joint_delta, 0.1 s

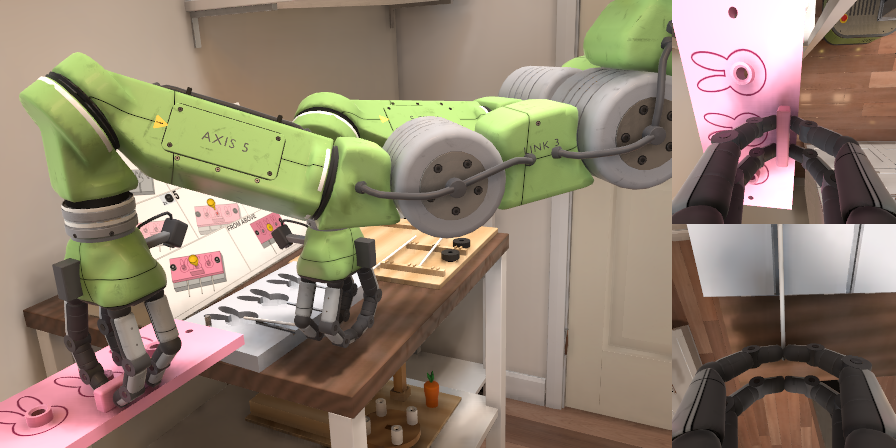R joints -54 31 37 30 139 120 -74, 413 260 26, 0 -1 -100, -5 -100 1, 0, tips 18 -8 130, 18 8 130, -18 6 129, -18 -6 129. L joints 39 15 53 44 59 -144 16, 490 516 91, 3 -1 -100, -100 5 -4, 7, tips 18 11 145, 18 -12 146, -18 -12 146, -18 11 145. Torso joints 746. Base. Camera 29 862 396, 51 -81 -30, -86 -51 -7

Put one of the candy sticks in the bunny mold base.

R501497500504504497501500t500503498i500496498m500497498r500503498 L501498503502502500500493t500469479i500548461m500548461r500456468 B500500500
